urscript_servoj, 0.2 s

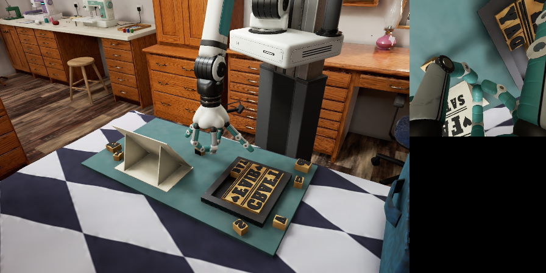R joints -29 41 115 8 18 -8, 474 248 80, 5 8 -100, 87 49 8, 11, tips 0 -14 132, 112 -37 130, 8 11 132, -8 11 132, -112 -36 130. Torso joints 741. Base. Camera 847 866 567, -42 -74 -52, -86 51 -4
servoj([-0.5145, 0.7235, 2.0116, 0.1417, 0.3227, -0.1348])
rq_move(237)
set_thumb([0.000, -0.014, 0.132])
set_index([0.112, -0.037, 0.130])
set_middle([0.008, 0.011, 0.132])
set_ring([-0.008, 0.011, 0.132])
set_little([-0.112, -0.036, 0.130])
set_torso([0.741])
set_base([0.000, 0.000, 0.0000])

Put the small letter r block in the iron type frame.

servoj([-0.4849, 0.7151, 2.0289, 0.1078, 0.3367, -0.0975])
rq_move(213)
set_thumb([0.000, -0.023, 0.133])
set_index([0.112, -0.037, 0.129])
set_middle([0.014, 0.019, 0.133])
set_ring([-0.014, 0.019, 0.133])
set_little([-0.113, -0.036, 0.129])
set_base([0.000, 0.000, -0.0001])
